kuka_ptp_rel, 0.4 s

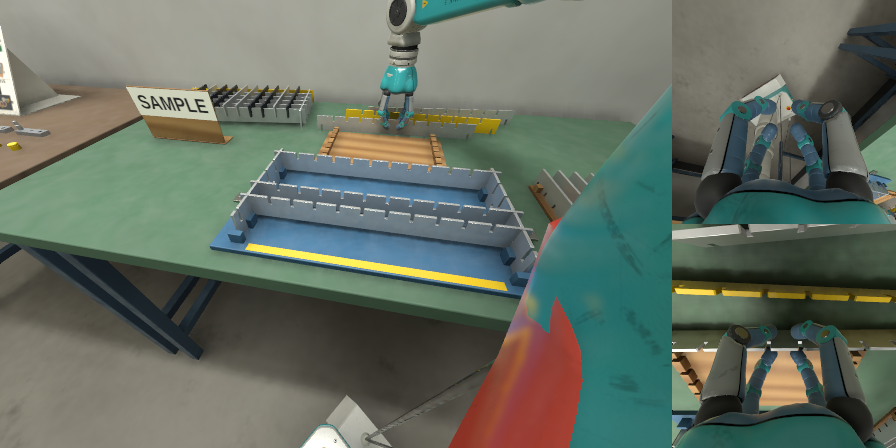R joints 44 65 -49 54 -99 77 2, 479 -594 30, -1 -2 -100, -99 14 0, 26, tips 0 -20 124, 19 0 123, 0 20 123, -20 0 123. L joints 86 87 -95 119 -84 69 61, 381 373 165, 0 0 -100, 97 24 0, 27, tips 0 20 123, 20 0 123, 0 -20 123, -20 0 123. Torso joints 532. Base. Head -44 44. Camera 135 -57 270, 52 -50 -69, -70 -72 0

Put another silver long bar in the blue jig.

R: PTP_REL {A1 0.14, A2 -0.25, A3 -0.07, A4 -0.54, A5 -0.03, A6 -0.07, A7 -0.29}
R: GRIP(7.5)
R: SET_thumb({thumb_x 0.0, thumb_y 6.3, thumb_z 0.1})
R: SET_index({index_x -4.9, index_y 0.0, index_z -0.1})
R: SET_middle({middle_x 0.0, middle_y -5.8, middle_z 0.2})
R: SET_ring({ring_x 5.9, ring_y 0.0, ring_z -0.1})
L: GRIP(27.6)
